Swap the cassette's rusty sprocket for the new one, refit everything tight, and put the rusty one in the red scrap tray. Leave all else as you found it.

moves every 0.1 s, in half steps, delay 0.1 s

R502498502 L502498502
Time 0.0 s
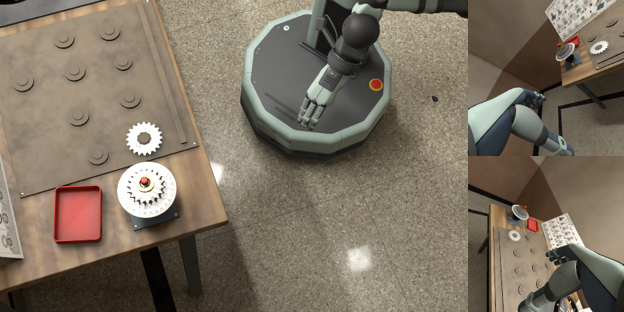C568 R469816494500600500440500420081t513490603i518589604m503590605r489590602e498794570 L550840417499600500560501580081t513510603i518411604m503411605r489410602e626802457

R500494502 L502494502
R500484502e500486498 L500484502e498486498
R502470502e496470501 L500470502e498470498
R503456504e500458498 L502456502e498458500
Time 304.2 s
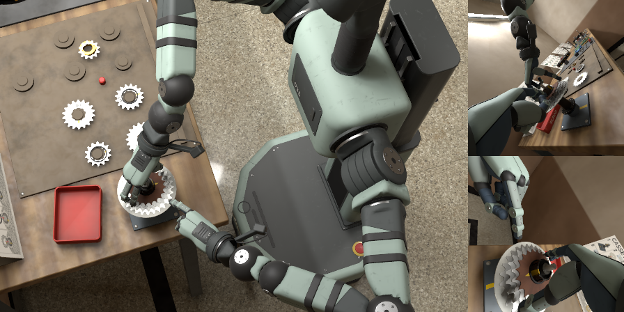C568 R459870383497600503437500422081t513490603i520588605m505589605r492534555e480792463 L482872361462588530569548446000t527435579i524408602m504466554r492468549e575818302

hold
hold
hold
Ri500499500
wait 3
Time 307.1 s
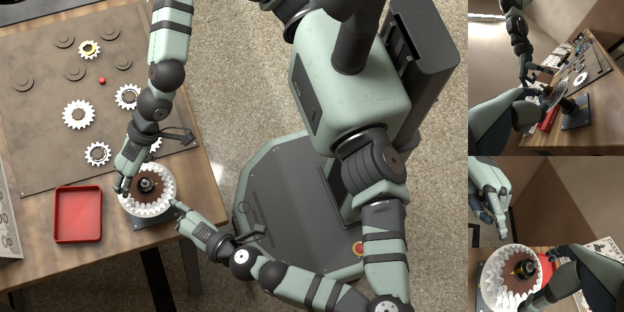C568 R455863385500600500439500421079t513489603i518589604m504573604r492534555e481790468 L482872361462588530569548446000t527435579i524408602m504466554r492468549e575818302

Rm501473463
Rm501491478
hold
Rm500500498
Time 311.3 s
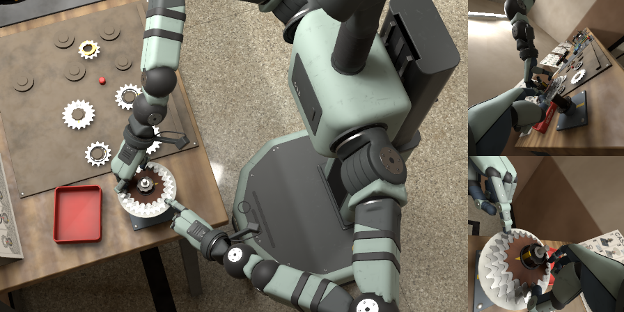C568 R452874387500600500439500421031t513509591i513569591m505537563r492534555e477795469 L479877364462588530569548446000t527435579i524408602m504466554r492468549e568817302

hold
hold
R502500502
R502502502
hold
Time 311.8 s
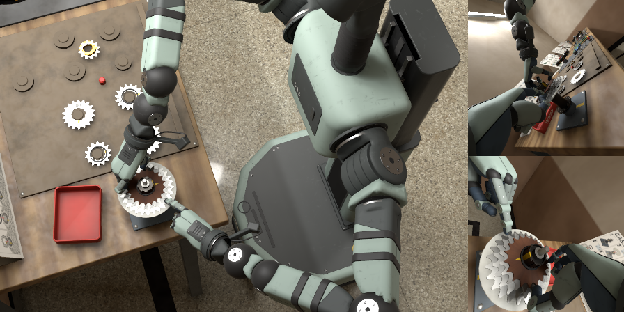C568 R452874387500600500439500421031t513509591i513569591m505537563r492534555e477796469 L479877364462588530569548446000t527435579i524408602m504466554r492468549e568817302

hold
Ri500499500
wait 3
R504500501
hold
hold
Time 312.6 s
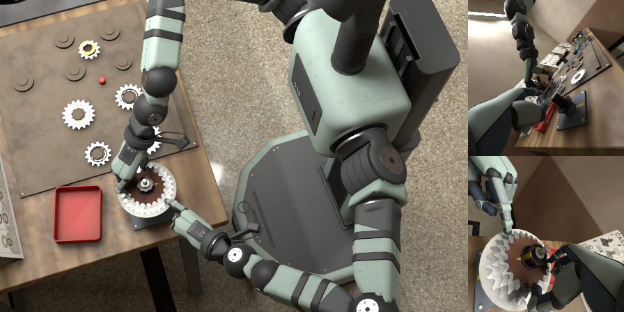C568 R452874387500600500439500421031t513510591i513569591m505537563r492534555e477796469 L479877364462588530569548446000t527435579i524408602m504466554r492468549e568817302

R502498502
R502496502
R502494502
R502492502
hold
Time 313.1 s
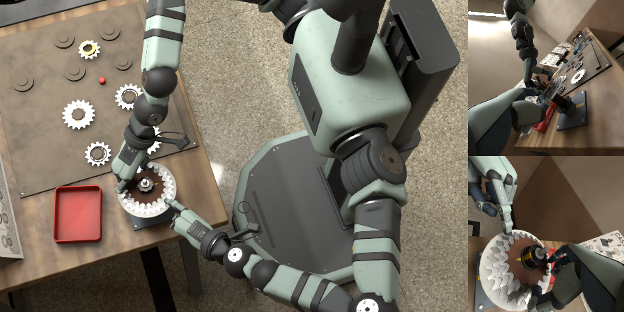C568 R452873387500600500439500421031t512510591i513569591m505537563r492534555e477796469 L479877364462588530569548446000t527435579i524408602m504466554r492468549e568817302

Rt501500500
hold
Ri500499500
hold
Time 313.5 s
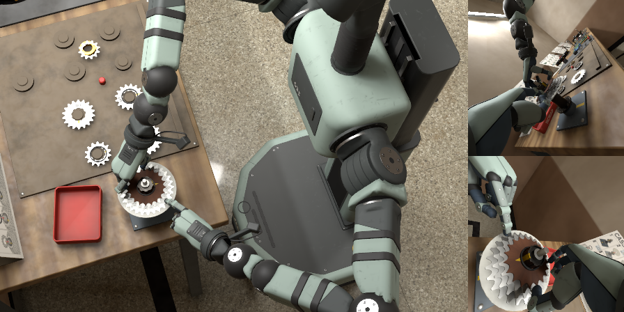C568 R452873387500600500439500421031t513509591i513569591m505537563r492534555e477795469 L479877364462588530569548446000t527435579i524408602m504466554r492468549e568817302

R500496502
R500494502
R503492504
R503492504
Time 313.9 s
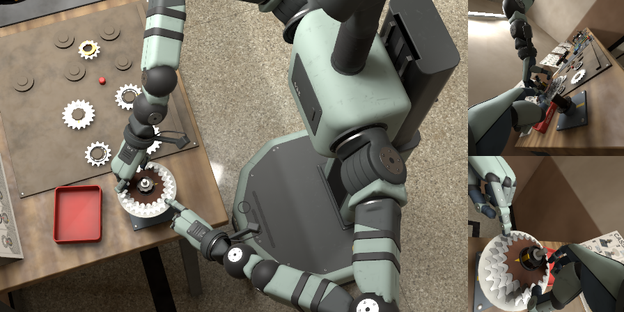C568 R452872387500600500439500421031t513509591i513569591m505537563r492534555e477795469 L479877364462588530569548446000t527435579i524408602m504466554r492468549e568817302

R502494502
R502494502
hold
hold
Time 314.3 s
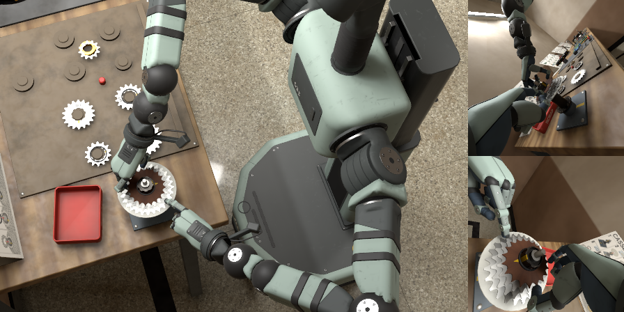C568 R452871387500600500439500421031t513509591i513569592m505537563r492534555e478795469 L479877364462588530569548446000t527435579i524408602m504466554r492468549e568817302

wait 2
R504498501
R506498499
R506498499
R506498499
hold
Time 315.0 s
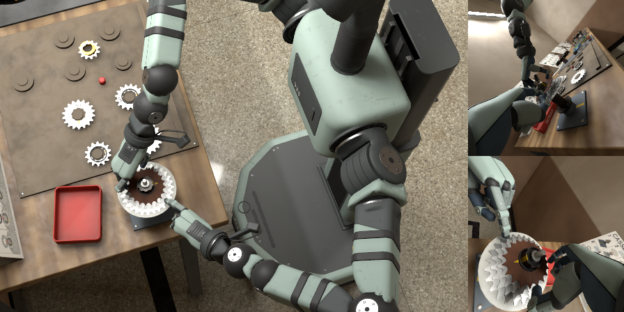C568 R453871387500600500438500421031t512509591i513569592m505537563r492534555e478794469 L478877364462588530569548446000t527435579i524408602m504466554r492468549e568817302

Ri500499499
hold
Rt501501500
hold
R506500499
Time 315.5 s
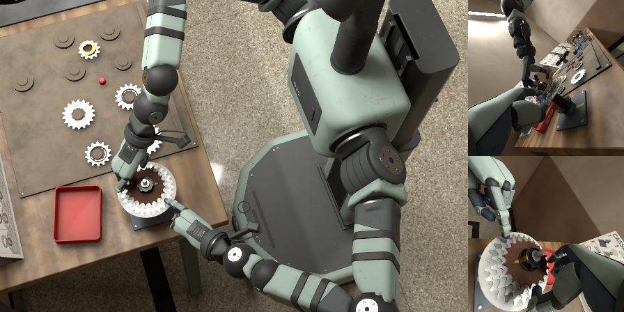C568 R453871387500600500438500421031t512510591i513569591m505537563r492534555e478794469 L478877364462588530569548446000t527435579i524408602m504466554r492468549e568817302

R506502499
hold
R506502499t501500500
R506502499
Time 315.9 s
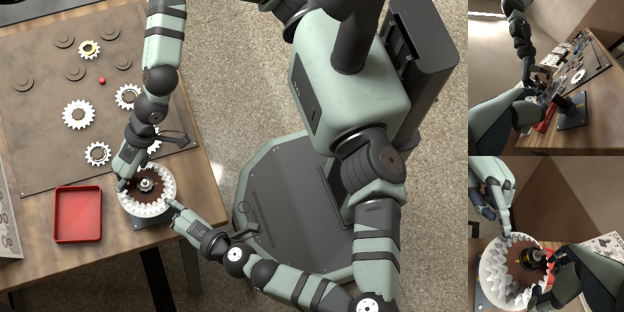C568 R453872387500600500438500421031t512510591i513570591m505537563r492534555e478795469 L478877364462588530569548446000t527435579i524408602m504466554r492468549e568817302

hold
hold
R506500499
R506502499
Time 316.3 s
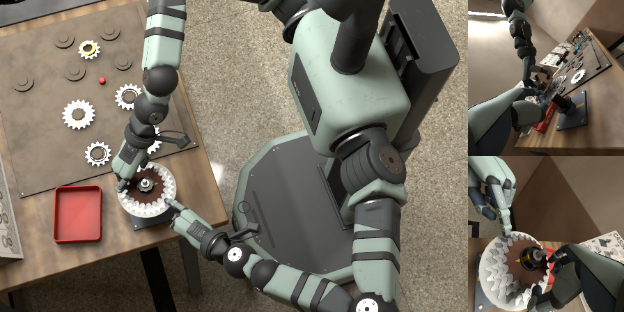C568 R453872387500600500438500421031t512510591i513570591m505537563r492534555e478795469 L478877364462588530569548446000t527435579i524408602m504466554r492468549e568817302

Ri500498500
R506502497
Rt500500499
Ri500498500
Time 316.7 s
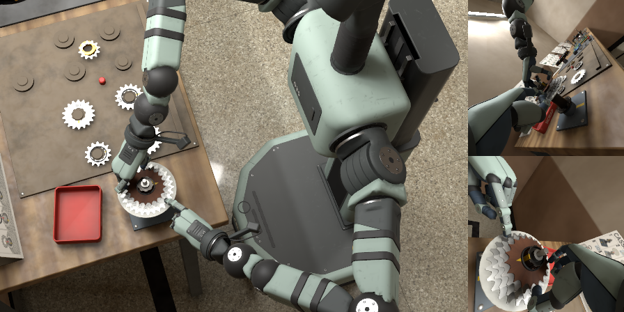C568 R453872387500600500438500421031t512510591i513569591m505537563r492534555e477795469 L478877364462588530569548446000t527435579i524408602m504466554r492468549e568817302

Rt501500499
hold
Ri501498500
R508500499t502500499 L500500502
